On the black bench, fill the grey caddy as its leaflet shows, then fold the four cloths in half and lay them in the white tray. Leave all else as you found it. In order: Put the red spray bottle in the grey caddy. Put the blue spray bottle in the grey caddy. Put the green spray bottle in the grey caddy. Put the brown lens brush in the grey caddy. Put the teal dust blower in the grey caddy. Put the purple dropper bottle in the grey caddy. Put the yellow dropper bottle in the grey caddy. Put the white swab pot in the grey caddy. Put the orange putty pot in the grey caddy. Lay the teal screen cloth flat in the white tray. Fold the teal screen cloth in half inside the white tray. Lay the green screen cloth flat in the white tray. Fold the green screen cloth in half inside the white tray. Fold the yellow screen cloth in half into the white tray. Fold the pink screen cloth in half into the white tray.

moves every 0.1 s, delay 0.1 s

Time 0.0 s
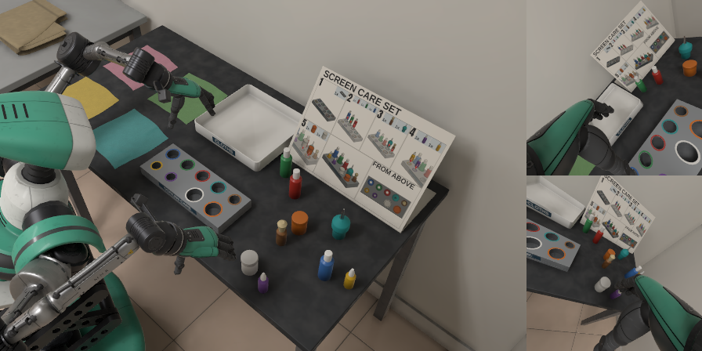C549 R465742401500600501587500550096t515488623i521606624m504606625r487607622l472604602e380713336 L452725498500600500413500451096t515512623i521394624m504394625r487393622l472396602e372705542

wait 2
Ri501500500r500489501l500498501
Ri502500500m501500500r500458494l502476507
Ri502500500m502500500r502437467l506446496
Rm502500500r503450448l507440468
Rl505462455
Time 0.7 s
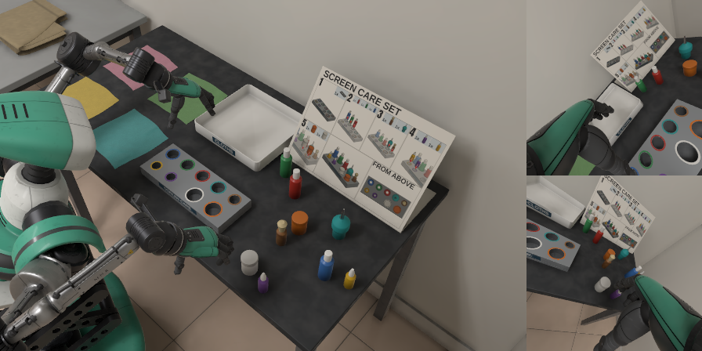C549 R465742401500600501587500550096t515488623i523605624m505606625r488561613l474576609e380713336 L452725498500600500413500451096t515512623i521394624m504394625r487393622l472396602e372705542

Rl501489465
Rl500500486
Rt500501500m500499500r500501495l500501494
R503499505e509502499 L496500504
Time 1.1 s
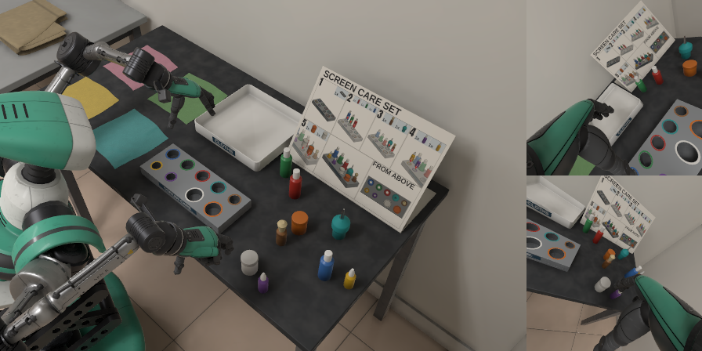C549 R465742401500600501587500550096t515488623i523606624m506606625r490539571l478538563e380713336 L452725498500600500413500451096t515512623i521394624m504394625r487393622l472396602e372705542

R508499512500499500500i500498501e522504497 L490500511
R516499522500497500500t500504501i500497501m500499500e535501500 L483501520
R522498530500496500500t500503501e542493506 L477501528
R525498536499496500500t500504501e543488513 L473502532
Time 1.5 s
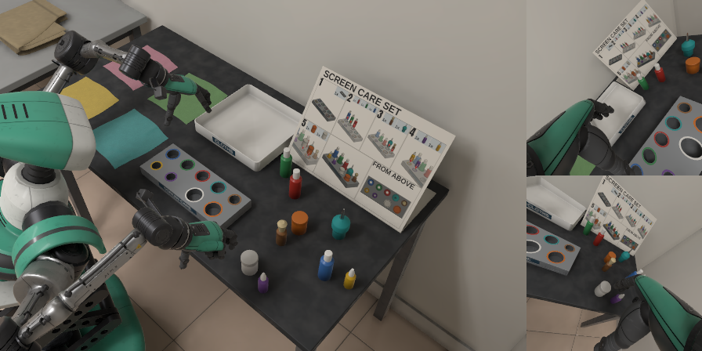C549 R469742406500600501586500551096t515490623i523604625m506605625r490540566l478539560e389713336 L448725502500600500413500451096t515512623i521394624m504394625r487393622l472396602e368706546

R526497537500496499500t500508502i500498501m500497501r500500499l500501499e540485518 L472501533
R526497537500495499500t500502500i501497500m500497500r500500499l500501500e536483521 L472502533
R526496537500495499500t500501500i501496500m500496500r499500500e532480525 L472500533
R526497537501496499500t500500499i500499499m500496499r500500501e528479529 L471501533
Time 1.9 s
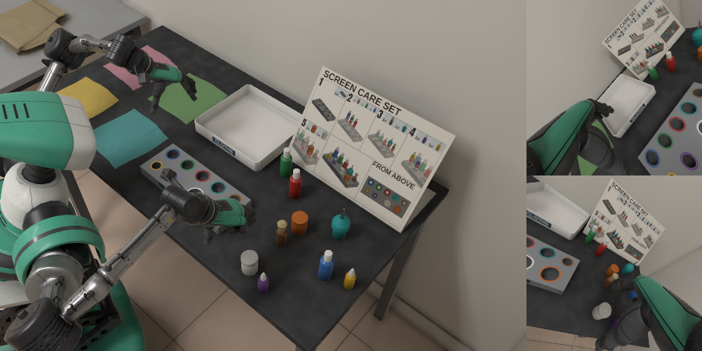C549 R478741420499600500583501556092t515496625i523602626m506603626r490540566l478539559e406707343 L438726514500600500413500451096t515512623i521394624m504394625r487393622l472396602e356711556

R526498537501496499500t500502500m500496500e526480531 L471502533
R526497537501496499500t500503500i500504498m500495500e525482533 L472502532
R526497537500495499500t500503500i501504498m500495500e524485535 L472501532
R526497537500495499500i501509498m501500500e525490535 L472501533
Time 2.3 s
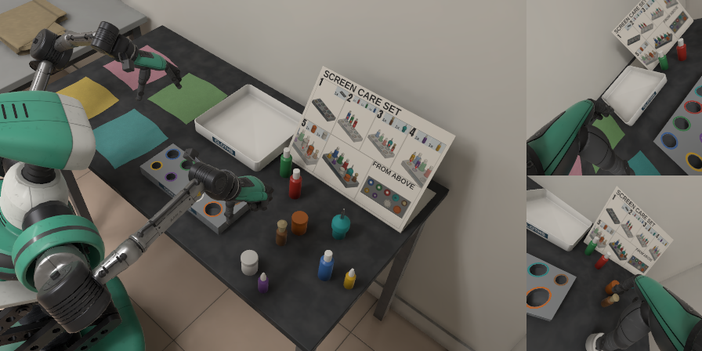C549 R491740437499600500579501562084t515497624i523595627m506598625r490540567l478540560e418698356 L424726530500600500413500451096t515512623i521394624m504394625r487393622l472396602e341717563

R526497538501495499500t500511501i500502499m500495500r500500498l501500499e528498533 L472501533
R526497538501496499500t500502500i500505498m500497500r500500499l501500500e531505531 L472501532
R526497538501496499500t500502500i500498499m500495500e532512531 L471502532
R526496538501495498500t500500499i500497498m500496500r500500501e531515533 L471501533
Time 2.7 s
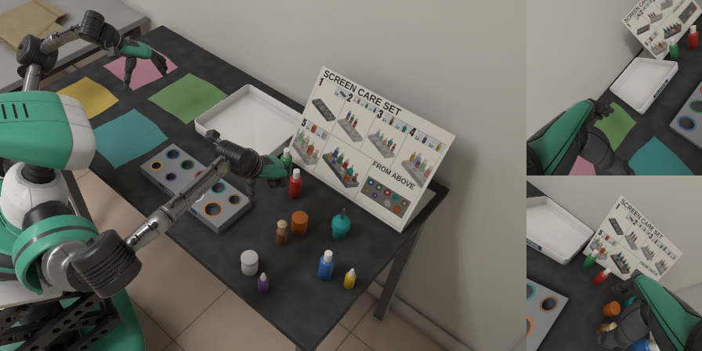C549 R501740451499600500575501566076t515504625i523596627m506594625r490540566l479540559e430697371 L414727542500600499413500451096t515512623i521394624m504394625r487393622l472396602e327724567

R525498538500495499500t500502500m500496500e530518535 L472502533
R525497538500496499500t500503500i500498498m500496500e528519539 L472501532
R525497537501496499500t500503500i501494499m500497500e524520542 L472501532
R521503532501496499500t500506500i500499500m500497500r500500499l500500499e519519538 L471502532
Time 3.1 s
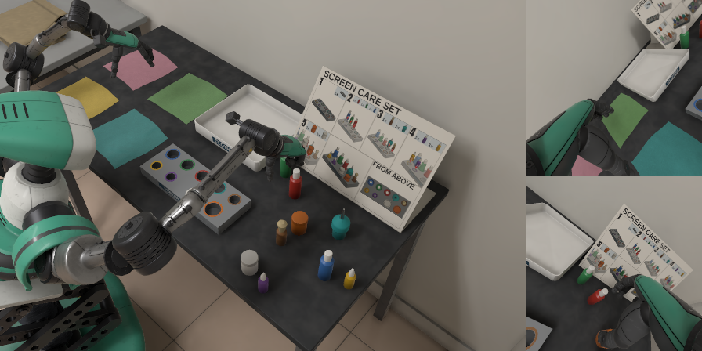C549 R513738468499600500570501571070t515505625i523592626m506588625r490540566l479540560e443704387 L400728558500600500413500451096t515512623i521394624m504394625r487393622l472396602e315731567

R516508527500496499500t501519499i500493501m500491499r500500497l500500498e517525529 L472501533
R511514517t500501500i500497500m500499500r499500500l500499500e515527516 L475500528501500500500
R506521508t500507499i500493499m500496499r499500500l500499500e510521503 L481501521
R503524502t499491500i500500499m500504500r500500502l500500501e505512494 L489500512
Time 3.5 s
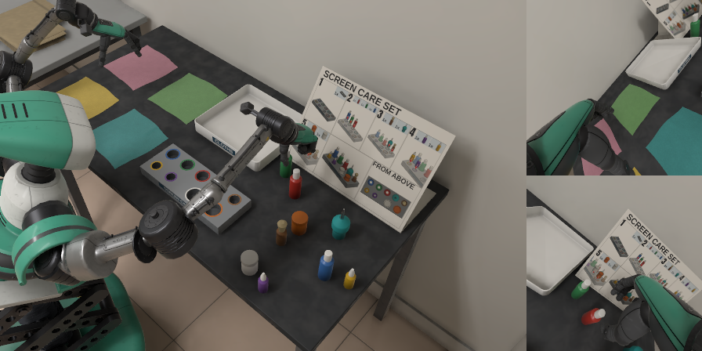C549 R521742479499600499567501574051t516518624i523585626m506581625r490540565l479539559e451714400 L389729571500600500413500451096t515512623i521394624m504394625r487393622l472396602e305737565

R501526501 L495499505500500500500
R500524500 L499500501
R500518500
R499511500
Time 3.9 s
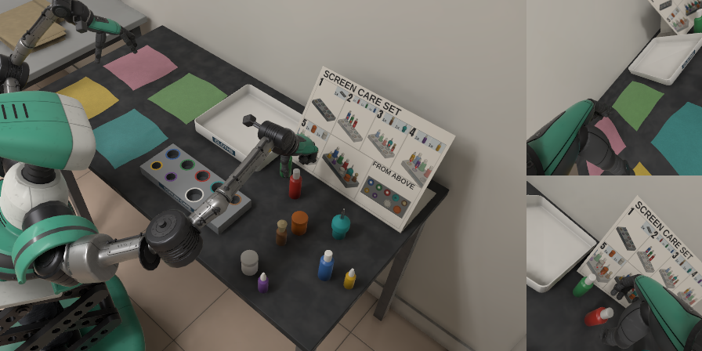C549 R521753480500600500567500574061t515509624i524585625m506585625r490540566l479539560e453718398 L386729574500600500413500451096t515512623i521394624m504394625r487393622l472396602e303738565

hold
hold
R500499500
hold
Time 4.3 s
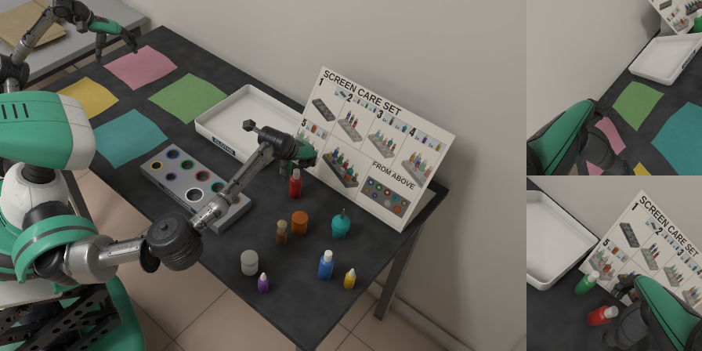C549 R521756480500600500567500574061t515509624i524585625m506585625r490540566l479539560e453719397 L386729574500600500413500451096t515512623i521394624m504394625r487393622l472396602e303738565

R500500500t500501500i500499500m500499500
R500503499
R501507499t500503500i500497500m500497500
R503511499t501504500m500499500r500500499
R503513499t501509500i500496500m500497500r500500497l500500498
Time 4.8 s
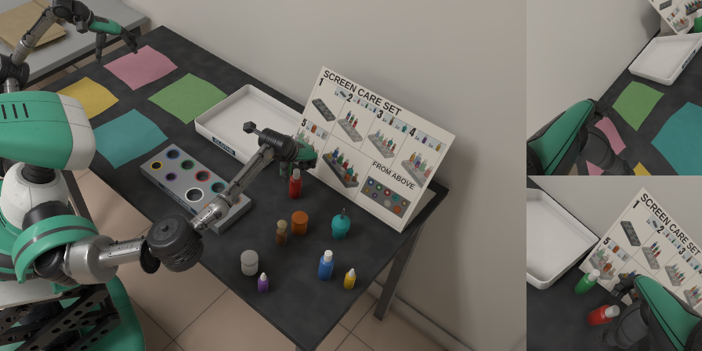C549 R522758480500600500567500574058t515511624i523583625m506583625r490540566l479539560e453720396 L386729574500600500413500451096t515512623i521394624m504394625r487393622l472396602e303738565

R502514499t500503500i500496500m500496500r500501500l501500500
R501512499t500502500m500498500r500500501
R500509500t500507499i500495500m500495500r500500499l500500499
R500506500t500499500i501500500m500500501r500500501l500500501
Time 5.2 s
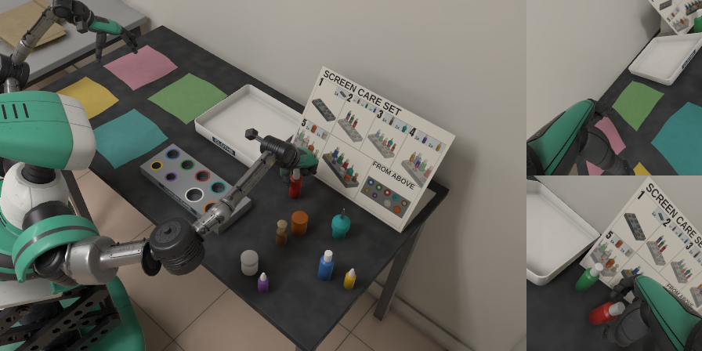C549 R523763479500600500567500574049t515516624i523579625m506580625r490540566l479539559e454722396 L386729574500600500413500451096t515512623i521394624m504394625r487393622l472396602e303738565

Rt500504500i500497500m500497500r500500499l499500500
Rt500497500i500500501m500499500r500500501l500500501
Rt500502500i500497500m500497500
Rt500504500i500495500m500495500
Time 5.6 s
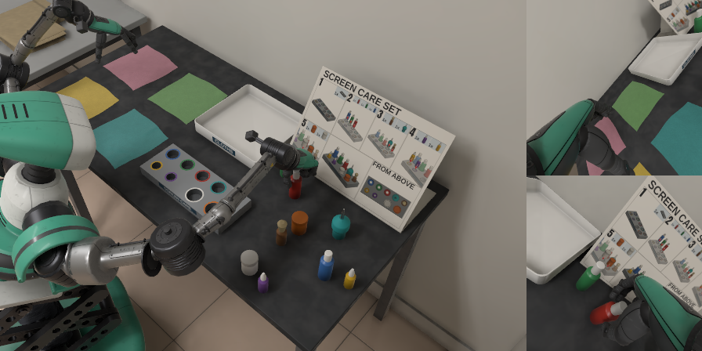C549 R523764479500600500567500574044t515518624i524577626m506577625r490540566l478539559e454722396 L386729574500600500413500451096t515512623i521394624m504394625r487393622l472396602e303738565

Rt500504500i500494499m500495500
Rt500504500i500495500m500495500
Rt500504500i500495500m500495500
Ri500496500m500495500
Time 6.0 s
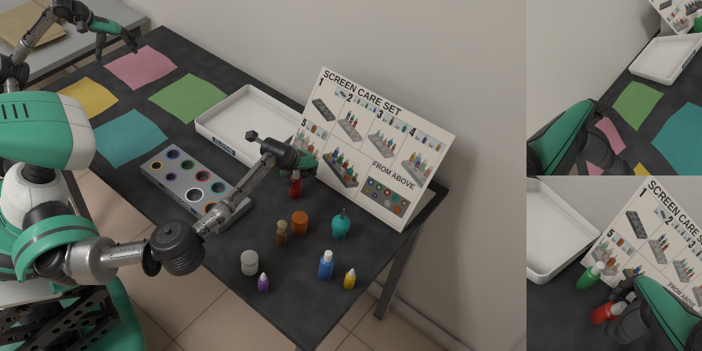C549 R523764479500600500567500574033t515522624i524570625m506571625r490540566l479539560e454722396 L386729574500600500413500451096t515512623i521394624m504394625r487393622l472396602e303738565

Rt500504500i500495500m500495500
Rt500499500i500499500m500495500
Rt500504499i500498499m500499499
Rt500511498i499497499m500497498r500500498l500500498
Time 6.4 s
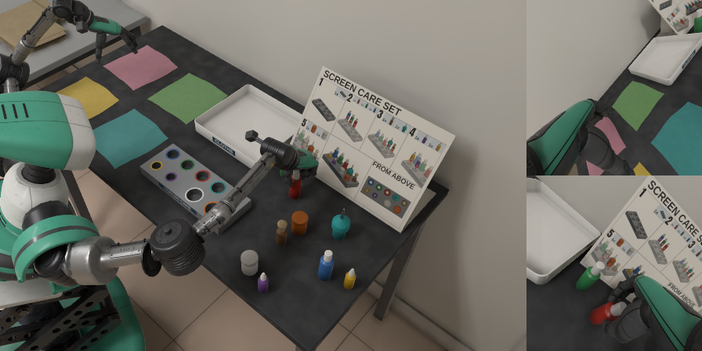C549 R523764479500600500567500574030t515522625i524567625m506567626r490540566l479539560e454722396 L386729574500600500413500451096t515512623i521394624m504394625r487393622l472396602e303738565

Rt501517496i499494498m500496497r500500497l501500497
Rt501514497m500494498r500500497
Rt501514497i499492499m500493498r500500497l501501497
Rt501513497r500500497
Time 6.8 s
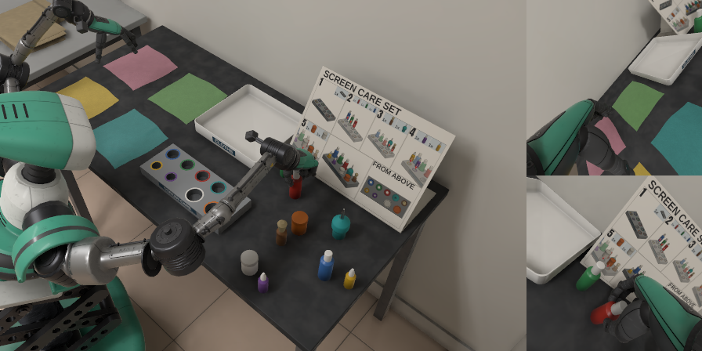C549 R523764479500600500567500574027t515526624i524567625m506568625r490540563l479539557e454722396 L386729574500600500413500451096t515512623i521394624m504394625r487393622l472396602e303738565

Rr500500497l500500498
Ri499493498r500500497l500500498
hold
R499498500r500501497l500501498
R499493500
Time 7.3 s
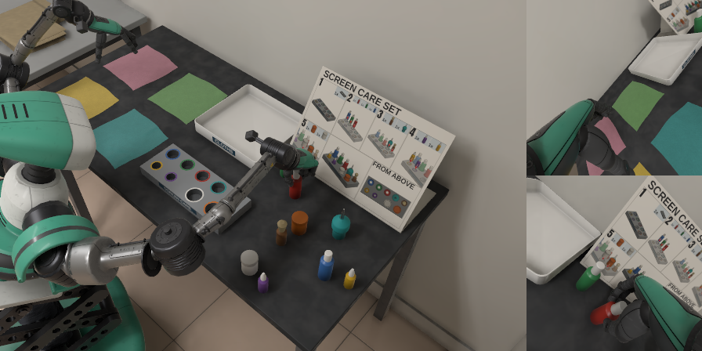C549 R523764479500600500567500574027t515525624i524567625m506568625r490540559l479540553e454722396 L386729574500600500413500451096t515512623i521394624m504394625r487393622l472396602e303738565

R499487500
R499479500r499501499l500501499
R499474500
R499473500
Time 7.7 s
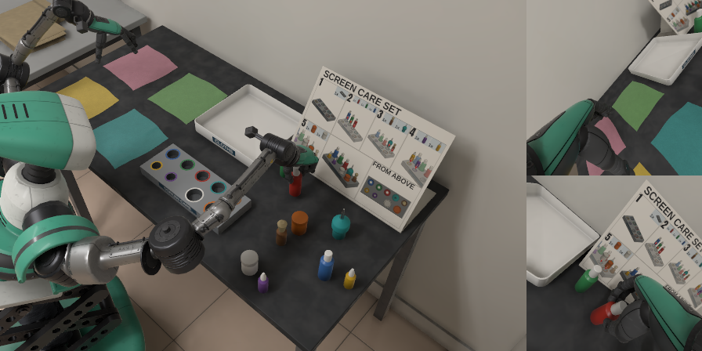C549 R522760479500600500567500574027t515525624i524567625m506568625r490541557l478541552e454721396 L386729574500600500413500451096t515512623i521394624m504394625r487393622l472396602e303738565

R496475500r500502499l500500499
R488479501
R480485502
R469492504
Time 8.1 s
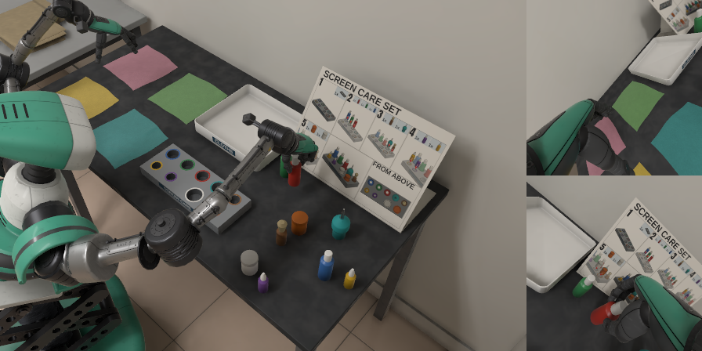C549 R521750480500600500567500574027t515525624i524567625m506568625r490543556l478542551e452717397 L386729574500600500413500451096t515512623i521394624m504394625r487393622l472396602e303738565

R461497505
R458499506
R457500506
R457500506
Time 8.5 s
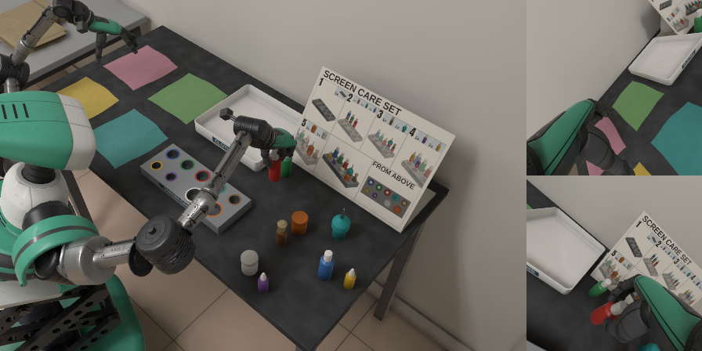C549 R505747482500600500567500574027t515525624i524567625m506568625r490543556l478542551e450713390 L386729574500600500413500451096t515512623i521394624m504394625r487393622l472396602e303738565

R457500506500500500500e495496489
R458500506
R458500506
R457499506
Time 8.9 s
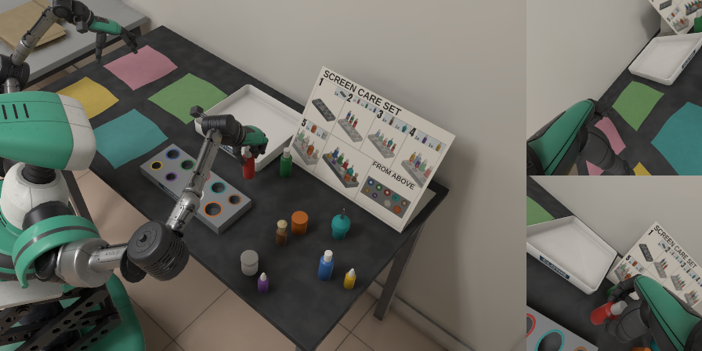C549 R487748485501600500567499574027t515525624i524567625m506568625r490543556l478542551e447711385 L386729574500600500413500451096t515512623i521394624m504394625r487393622l472396602e303738565

R457499506
R457500506
R459501506
R463502506
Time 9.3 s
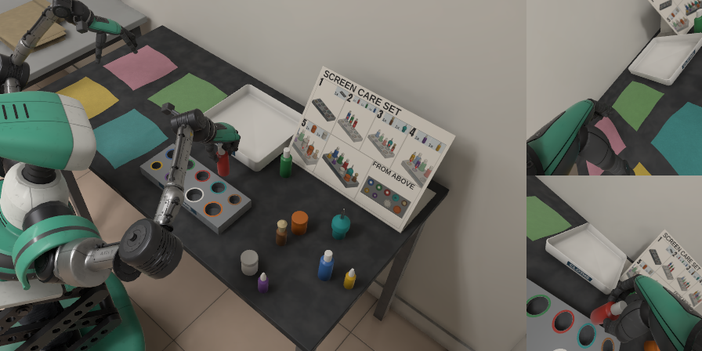C549 R471747487501600500567499574027t515525624i524567625m506568625r490543556l478542551e444706384 L386729574500600500413500451096t515512623i521394624m504394625r487393622l472396602e303738565

R470505505e498495504
R482509502e501500502
R493512500e502502501
R499511500e502503500
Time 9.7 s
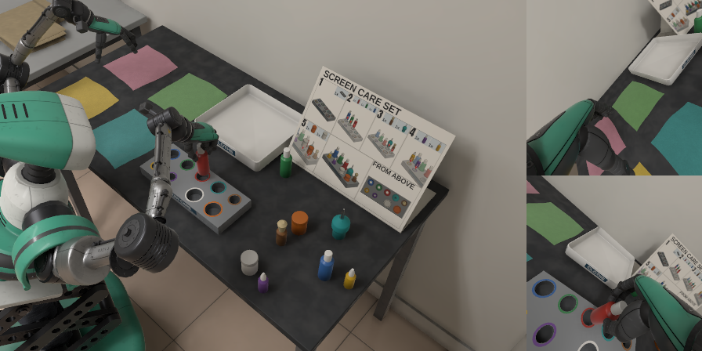C549 R456750489500600500567500575027t515525624i524567625m506568625r490543556l478542551e443704385 L386729574500600500413500451096t515512623i521394624m504394625r487393622l472396602e303738565

R500508500
R500504500
hold
hold
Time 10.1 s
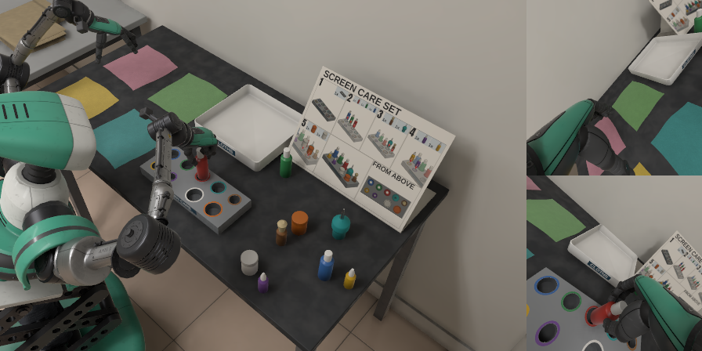C549 R456753489500600500566500575027t515525624i524567625m506568625r490543556l478542551e443705385 L386729574500600500413500451096t515512623i521394624m504394625r487393622l472396602e303738565

hold
R500500500
R499500501
R499501501501500501500
R499501502t502514497
R499501501
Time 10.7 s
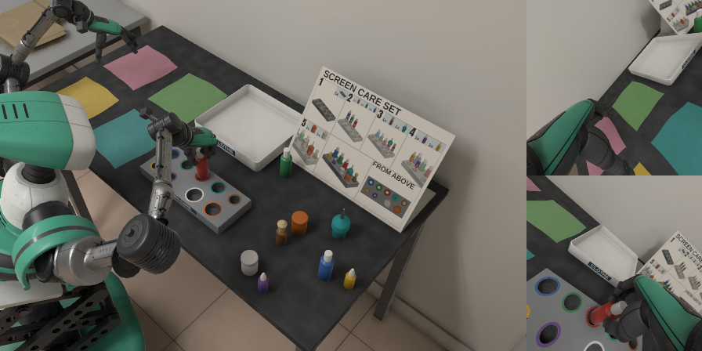C549 R455754490499600500566500575027t515525624i524567625m506568625r490543556l478542551e444705386 L386729574500600500413500451096t515512623i521394624m504394625r487393622l472396602e303738565

R499500501
hold
hold
R500500500501500501500
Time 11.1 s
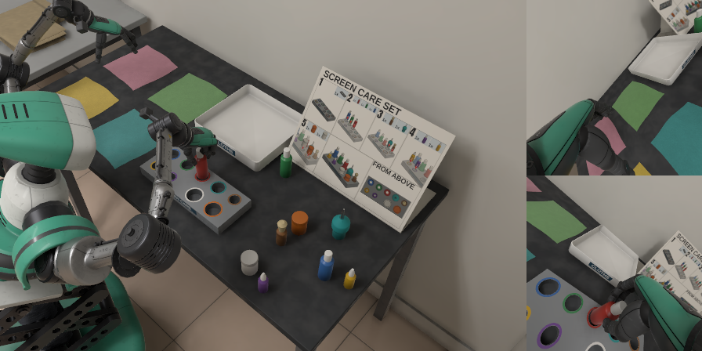C549 R455754490499600501567500575027t516525624i524567625m506568625r490543556l478542551e444705386 L386729574500600500413500451096t515512623i521394624m504394625r487393622l472396602e303738565

hold
R499499499500500500500
hold
hold
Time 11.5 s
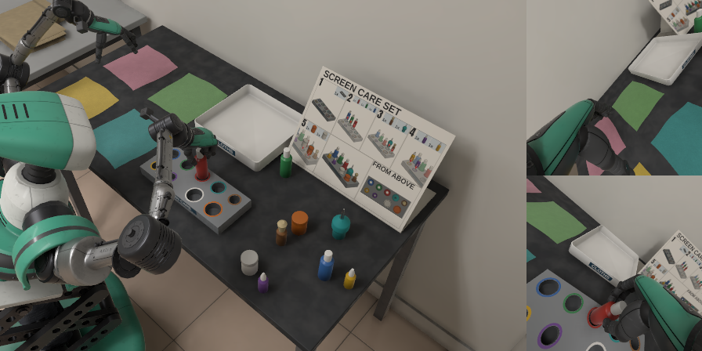C549 R455754490498600501567500575027t516525624i524567625m506568625r490543556l478542551e444705386 L386729574500600500413500451096t515512623i521394624m504394625r487393622l472396602e303738565

R500500500
R500501499
R500502499
R500503499
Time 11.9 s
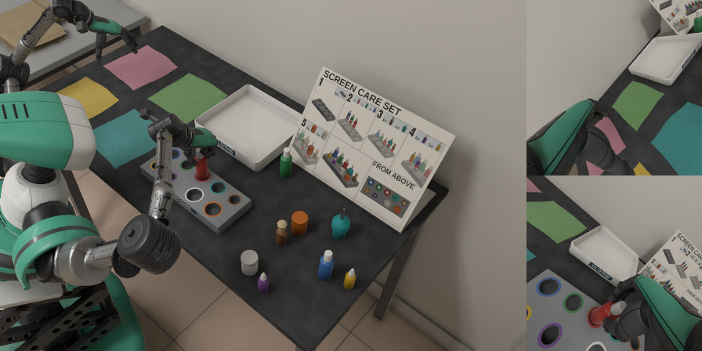C549 R455755490498600501567500575027t516525624i524567625m506568625r490543556l478542551e444705386 L386729574500600500413500451096t515512623i521394624m504394625r487393622l472396602e303738565

R499504500
R499505500
R500505500
R500506500
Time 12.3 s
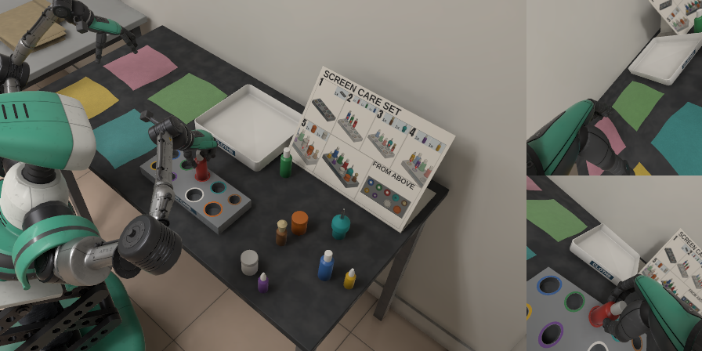C549 R455757490498600501566500575027t516525624i524567625m506568625r490543556l478542551e444706386 L386729574500600500413500451096t515512623i521394624m504394625r487393622l472396602e303738565

R500506500
R500506499
R500505499
R500504500
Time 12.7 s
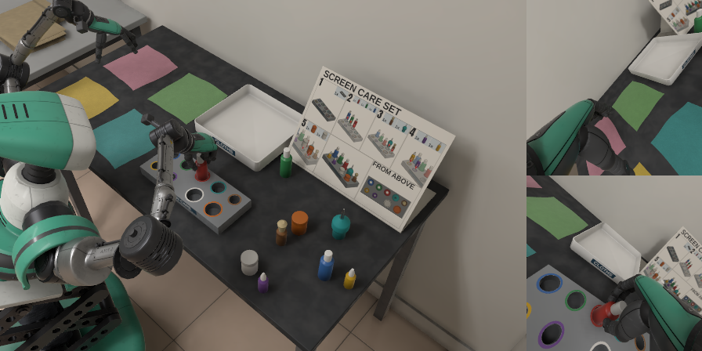C549 R455759490498600501567500575027t516525624i524567625m506568625r490543556l478542551e444706386 L386729574500600500413500451096t515512623i521394624m504394625r487393622l472396602e303738565

R500503500
hold
hold
hold
R499500500t501507498i499496499m500497499
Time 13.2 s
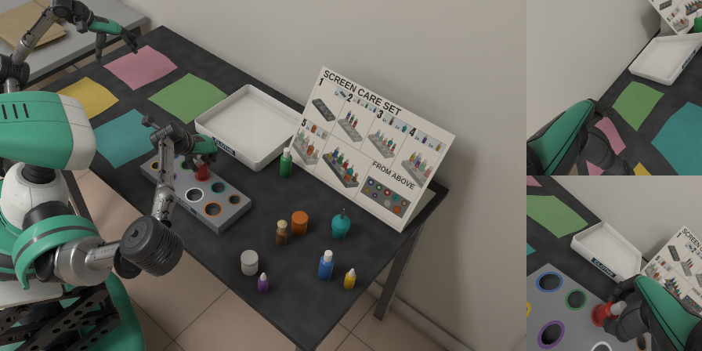C549 R455761490498600501567500575027t516525624i524567625m506568625r490543556l478542551e445706386 L386729574500600500413500451096t515512623i521394624m504394625r487393622l472396602e303738565

Rt499500500i500499500m500499500
Rt500499500i500501500m500501500
Rt500499500i500502500m500502500
Rt500499500i500503500m500503500
Rt500498500i500503500m500503500
Rt500492500i500509500m500508500r500498504l500499503
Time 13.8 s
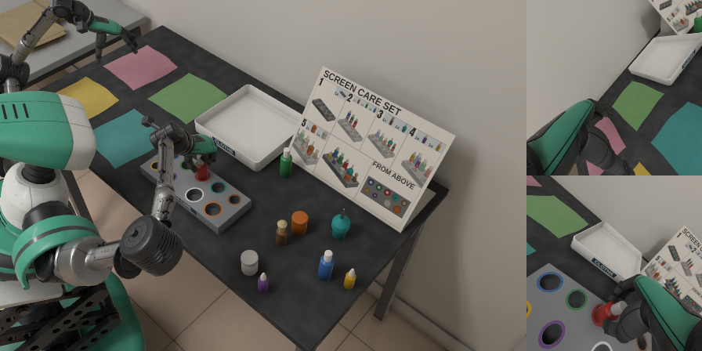C549 R455761490498600501567500575032t515523624i524569626m506570625r490543556l478542551e445706386 L386729574500600500413500451096t515512623i521394624m504394625r487393622l472396602e303738565

Rt500491500i500509500m500508500
Rt500494500r500498507l501498506
Rl501499504
Rr500500504l500500503
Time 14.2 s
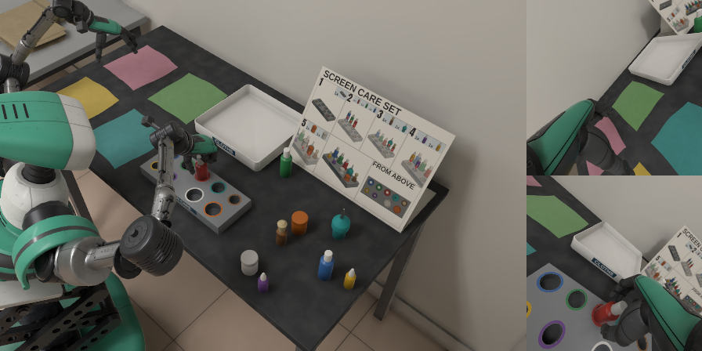C549 R455761490498600501567500575048t515515625i524578626m506578625r490541560l478540554e445706386 L386729574500600500413500451096t515512623i521394624m504394625r487393622l472396602e303738565

Rr500500502l500500502
Rr500500502
hold
Rr500500501l501500501
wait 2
R500493500l500500501
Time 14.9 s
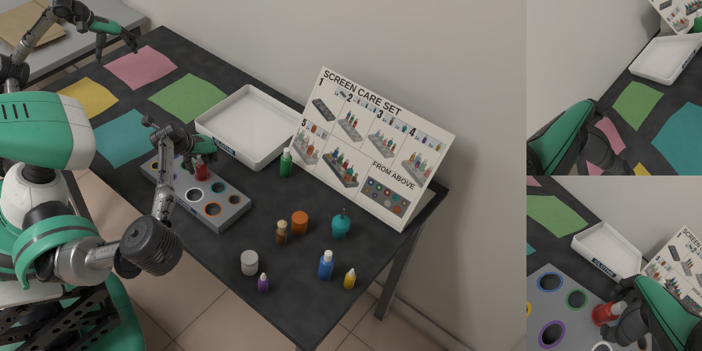C549 R455761490498600501567500575050t515514625i524579626m506579625r490541565l479539559e445706386 L386729574500600500413500451096t515512623i521394624m504394625r487393622l472396602e303738565

R500485500
R499475500
R499469499e496495500
R499467499
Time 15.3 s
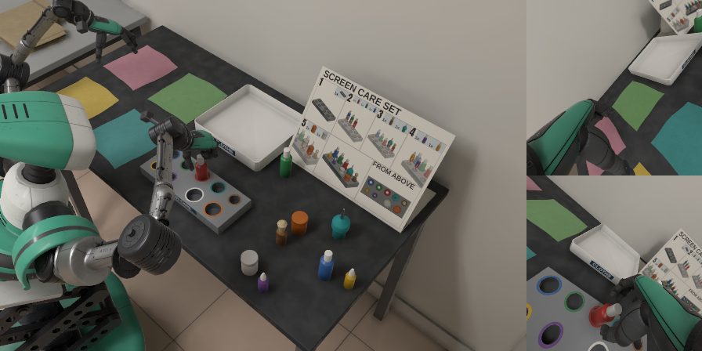C549 R455755490498600501567500575050t515514625i524579626m506579625r490541566l479539560e444705385 L386729574500600500413500451096t515512623i521394624m504394625r487393622l472396602e303738565

R501468498500501500500m500501500
R506473491500502500500
R512481481500502500500t500499500i500501500
R519489470500503500500
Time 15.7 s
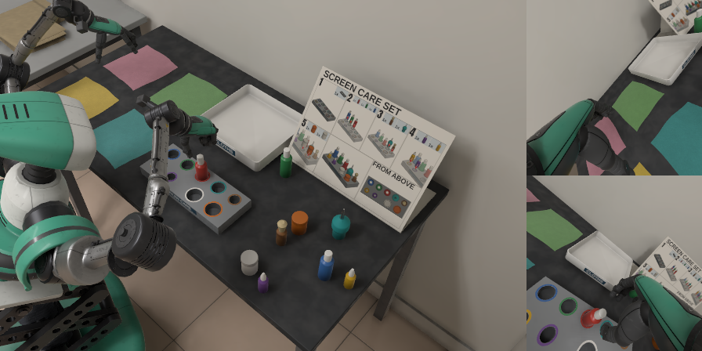C549 R455743489499600501567500574050t515514625i524579626m506579625r490541566l479539560e441703384 L386729574500600500413500451096t515512623i521394624m504394625r487393622l472396602e303738565

R523495463500504500500m500501500
R525497461499505500500t500499500e499516471
R525497461499505500500i500501500
R525497461499505500500
